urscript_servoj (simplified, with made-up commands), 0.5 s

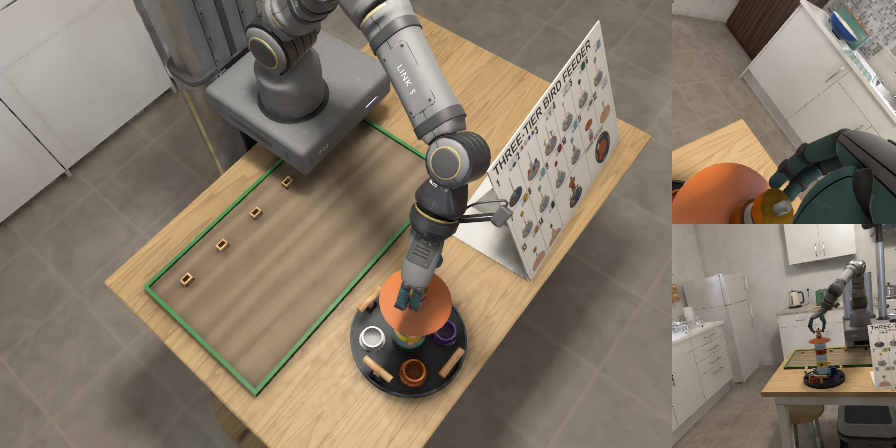R joints -5 30 -26 85 -25 53 77, 527 -218 268, 0 0 -100, 17 -99 0, 31, tips 13 18 104, 20 62 105, 5 61 105. Torso joints 558. Base. Camera 652 -477 1001, -35 32 -88, 76 64 -7
servoj([-0.0825, 0.5257, -0.4609, 1.4808, -0.4397, 0.9242, 1.3353])
rq_move(157)
set_thumb([0.013, 0.018, 0.104])
set_index([0.020, 0.062, 0.105])
set_middle([0.005, 0.061, 0.105])
set_torso([0.558])
set_base([0.000, 0.000, 0.0000])

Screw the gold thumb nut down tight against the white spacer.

servoj([0.4683, 0.3253, 0.0110, 1.7163, -0.0106, 0.4544, 0.0190])
rq_move(151)
set_thumb([0.012, 0.017, 0.104])
set_index([0.020, 0.063, 0.105])
set_middle([0.005, 0.062, 0.105])
set_base([0.000, 0.000, 0.0001])
